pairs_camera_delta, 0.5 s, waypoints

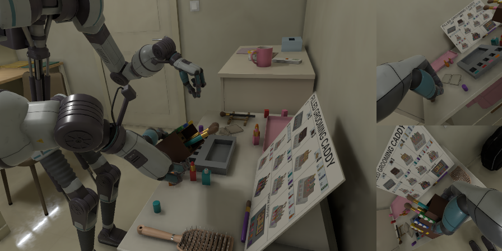R -40 62 656, 36 -8 93, 54 83 -14, 64, tips 20 16 153, 30 100 155, 6 101 154. L 38 -142 1147, 27 91 32, -84 6 54, 0, tips 21 -49 153, 25 -66 155, 9 -54 86. Base. Camera 528, -7 -90 -44

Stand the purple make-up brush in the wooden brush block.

R: position x=+26 y=-20 z=+16 rotation rx=-3.4 ry=+1.7 rz=-6.2 grip=-15 thumb thumb_x=+5 thumb_y=+37 thumb_z=-8 index index_x=-1 index_y=-24 index_z=-4 middle middle_x=+0 middle_y=-12 middle_z=-3 | L: position x=+0 y=+0 z=+0 thumb thumb_x=+1 thumb_y=-3 thumb_z=-1 index index_x=+1 index_y=+3 index_z=-1 middle middle_x=+0 middle_y=+0 middle_z=+0 | base forward=+0 left=+0 turn_left=+0.0
